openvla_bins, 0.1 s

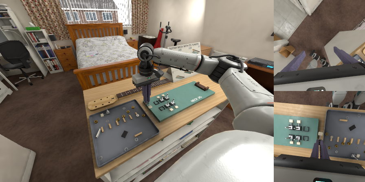R 56 49 539, 8 79 60, -90 31 -30, 6. L -470 176 205, 0 79 62, 17 -61 77, 128. Base. Camera 467, 0 -78 -62

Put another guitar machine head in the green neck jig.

147 129 128 127 128 125 0 128 128 128 128 128 128 255 128 128 128
